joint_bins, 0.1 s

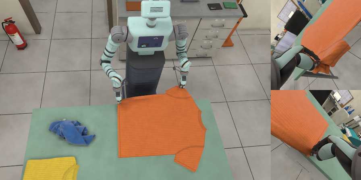R joints 5 24 -7 122 46 -102 51, 411 -259 866, -5 0 -100, 100 -1 -5, 0, tips 14 36 103, 19 47 106, 6 43 103. L joints -8 17 -2 142 48 -112 49, 326 255 901, -2 0 -100, -100 1 2, 0, tips 12 -41 101, 18 -48 105, 1 -45 104. Torso joints 300. Base. Camera 1106 -287 2289, -48 10 -87, 10 99 6

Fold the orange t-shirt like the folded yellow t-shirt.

131 128 129 127 132 123 130 1 128 128 128 128 128 128 128 128 128 136 127 131 127 136 116 134 0 128 128 128 128 128 128 128 128 128 128 128 128 128
